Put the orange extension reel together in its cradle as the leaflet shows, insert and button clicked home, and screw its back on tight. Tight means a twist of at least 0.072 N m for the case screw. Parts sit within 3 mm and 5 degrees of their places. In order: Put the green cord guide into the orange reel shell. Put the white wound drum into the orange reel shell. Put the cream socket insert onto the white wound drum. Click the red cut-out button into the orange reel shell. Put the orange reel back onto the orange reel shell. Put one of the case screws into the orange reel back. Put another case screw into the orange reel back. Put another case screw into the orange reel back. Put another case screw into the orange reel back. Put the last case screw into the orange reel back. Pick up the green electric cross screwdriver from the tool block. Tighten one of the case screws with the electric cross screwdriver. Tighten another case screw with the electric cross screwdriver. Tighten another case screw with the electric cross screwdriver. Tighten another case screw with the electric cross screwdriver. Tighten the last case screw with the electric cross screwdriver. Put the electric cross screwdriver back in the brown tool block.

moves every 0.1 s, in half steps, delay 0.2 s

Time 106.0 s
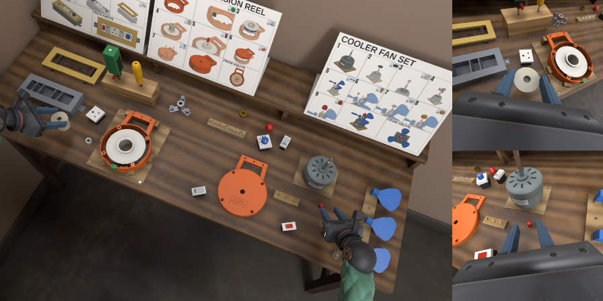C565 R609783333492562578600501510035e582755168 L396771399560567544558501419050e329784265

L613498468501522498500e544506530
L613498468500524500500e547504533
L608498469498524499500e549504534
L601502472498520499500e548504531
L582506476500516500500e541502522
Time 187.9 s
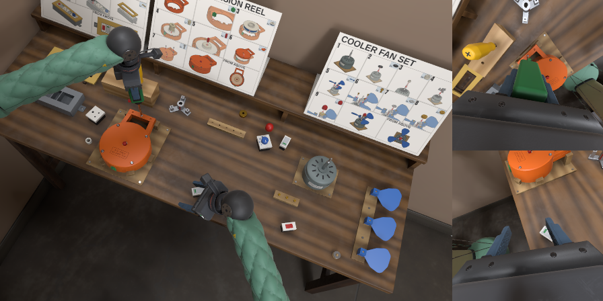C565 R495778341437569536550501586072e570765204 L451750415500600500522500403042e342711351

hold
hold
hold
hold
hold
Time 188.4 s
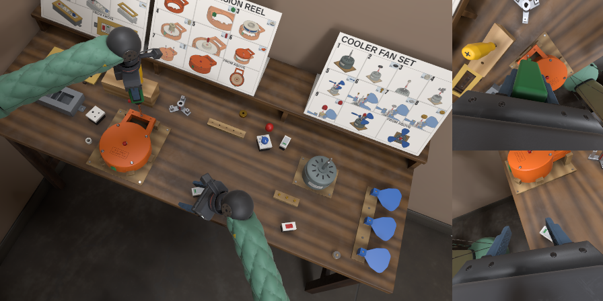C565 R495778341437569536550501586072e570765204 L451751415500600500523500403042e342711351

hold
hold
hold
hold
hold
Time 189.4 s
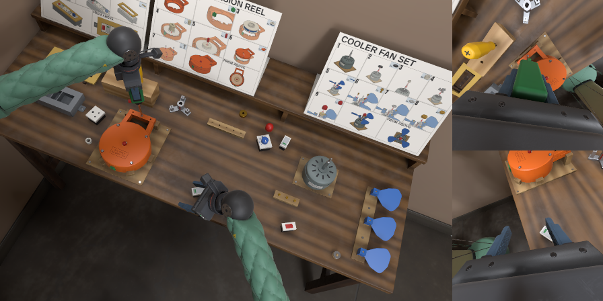C565 R495778341437569536550501586072e570765204 L451751415500600500525500403042e342711351

L485458488
L458460471500502500500
L434478455500506500500
L426496453500506500500
L435500458500506500500
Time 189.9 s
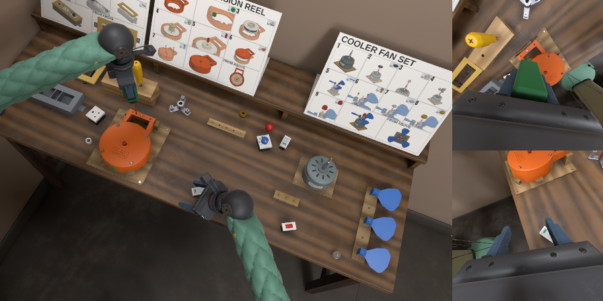C565 R495778341437569536550501586072e570765203 L443745410500600500525500403042e333709349

L452502469
L471502480
L489500489
L496496494
hold
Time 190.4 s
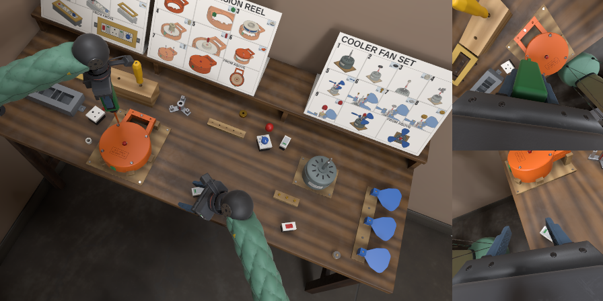C565 R495778341437569536550501586072e570765203 L432747404500600500522500403042e321708345

hold
L501502496
L501510496e517518500
L501514496e517518500
L499512497
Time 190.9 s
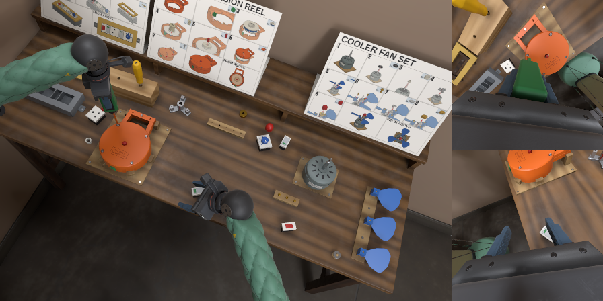C565 R495778341437569536550500586072e570765204 L432748404501600500522500403042e321709344

L499510497
L501510496
L501510496
hold
hold
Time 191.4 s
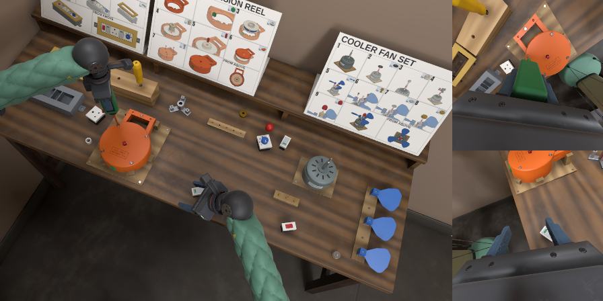C565 R495778341437569536550500586072e570765204 L432749404500600501522501403042e321710344

hold
L501512496500502500500
hold
L500512496500500500500
hold
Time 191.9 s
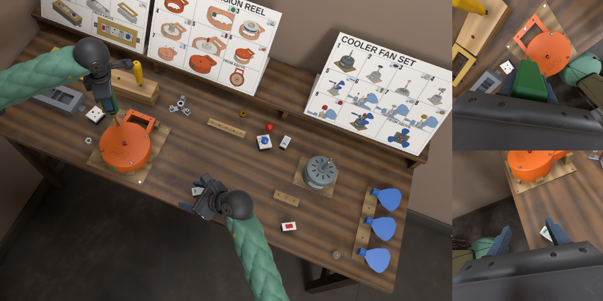C565 R495778341437569536550500586072e570765204 L432750404500600500521500402042e322710344

hold
hold
hold
hold
hold
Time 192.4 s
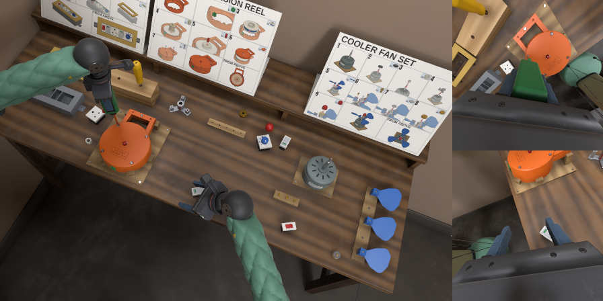C565 R495778341437569536550501586072e570765204 L432750404500600500522500402042e322710344

hold
L500510496
hold
hold
L500510496
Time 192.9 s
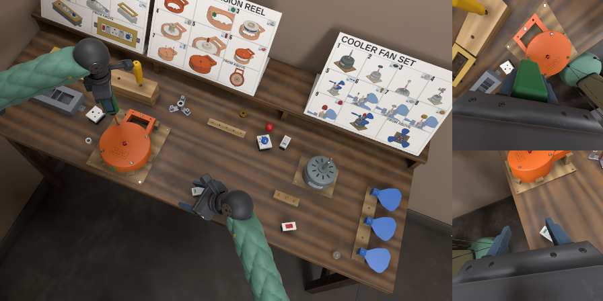C565 R495778341437569536550501586072e570765204 L432750404500600500522500402042e322710344

hold
hold
L499510497
hold
hold
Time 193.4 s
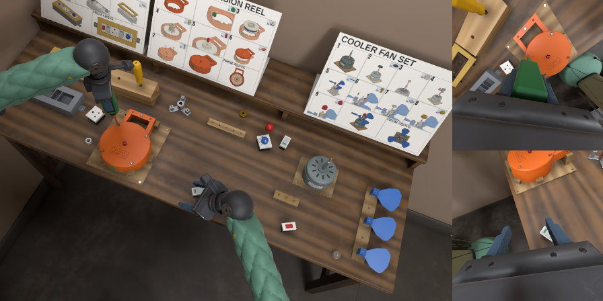C565 R495778341437569536550501586072e570765204 L432750404500600500522500402042e321711344

L501510496
hold
hold
hold
hold
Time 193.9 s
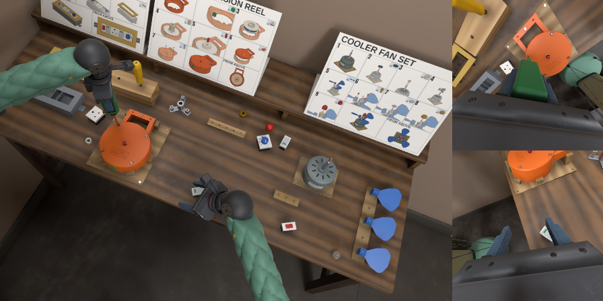C565 R495778341437569536550501586072e570765204 L432751404500600500522500402042e322711344

hold
hold
hold
hold
hold
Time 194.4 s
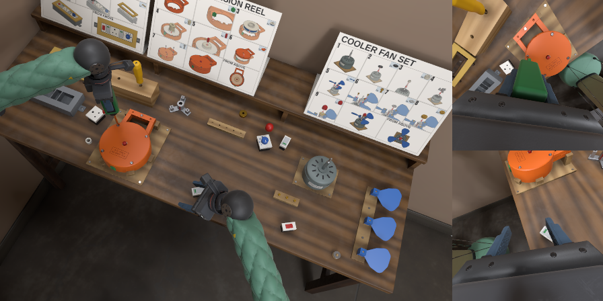C565 R495778341437569536550501586072e570765204 L432751404500600500523500403042e322711344

hold
hold
hold
hold
L500506496500502500500
L500504496500498500500
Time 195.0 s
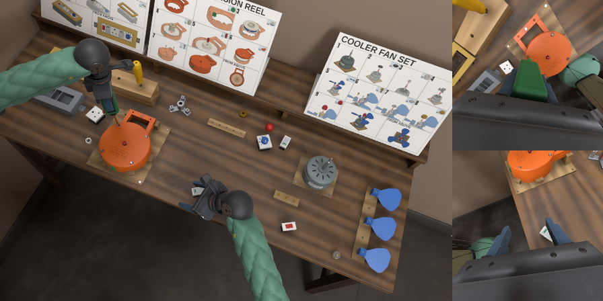C565 R495778341437569536550500586072e570765204 L432751404500600500524500403042e322711344

L500498496500496500500
L498490493500494500500
L495472485
L489456468500500500500
L477464436500504500500
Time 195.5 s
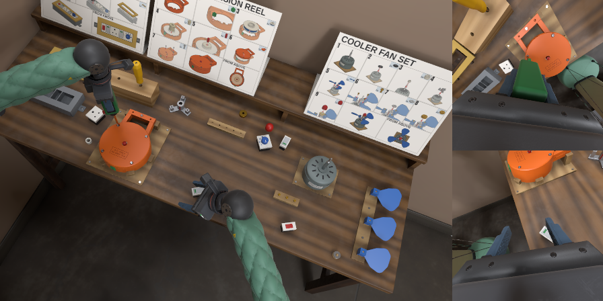C565 R495778341437569536550501586072e570765204 L432749403500600500527500404042e320710343

L468484411500506500500
L465496407499506502500
L471498418497506501500
L480502439
L488502459
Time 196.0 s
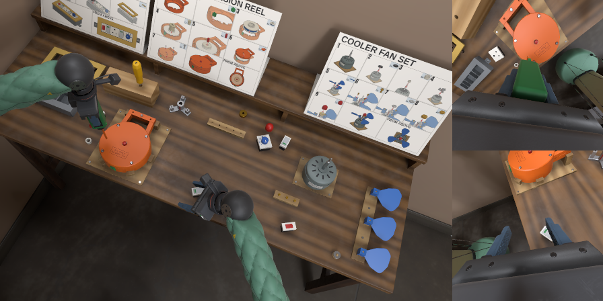C565 R495778341437569536550500586072e570765203 L424745384500600500522500403042e308708338

L494500481500500500500
L499496491
hold
hold
L499502497
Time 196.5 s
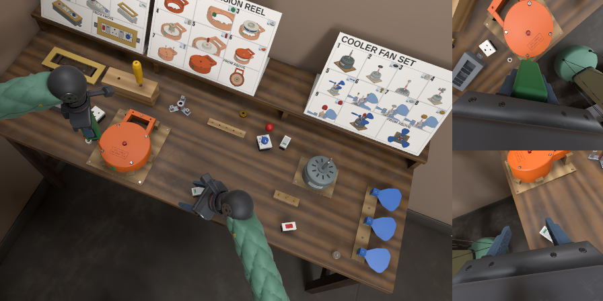C565 R495778341437569536550501586072e570765204 L422746379500600500522500402042e305708336

L499512497
L499516497
L500512496
L501508496
L500510496500500500500
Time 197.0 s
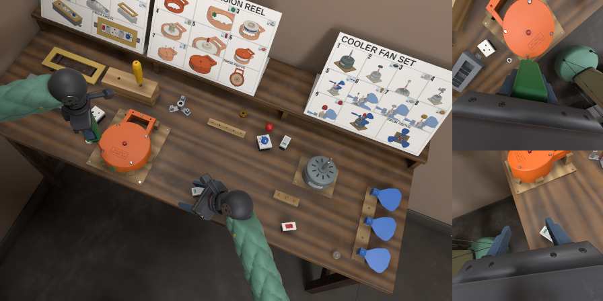C565 R495778341437569536550501586072e570765204 L422749379500600500522500402042e304709335

L501512496
hold
hold
hold
hold
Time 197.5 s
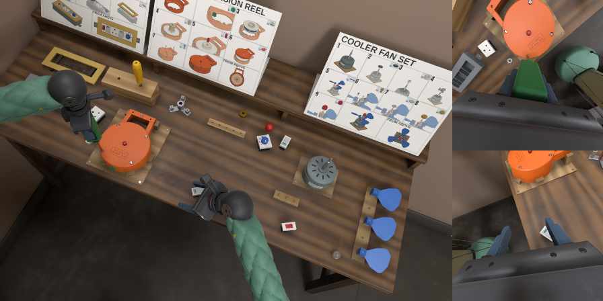C565 R495778341437569536550500586072e569765204 L422750379500600501522501402042e304709335

hold
L500512494
hold
hold
L501512496
